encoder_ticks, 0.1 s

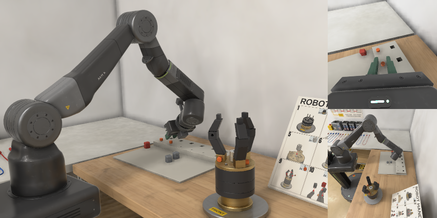R joints 7 63 65 67 60 63, 696 80 64, 29 77 -57, 94 -35 0, 23. Torso joints 529. Base. Camera -393 -896 466, 72 67 -19, 67 -74 -4
2122,2762,2788,2814,2725,2765,23,529,0,0,2048

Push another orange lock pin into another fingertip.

2124,2776,2785,2820,2722,2752,23,529,0,0,2048
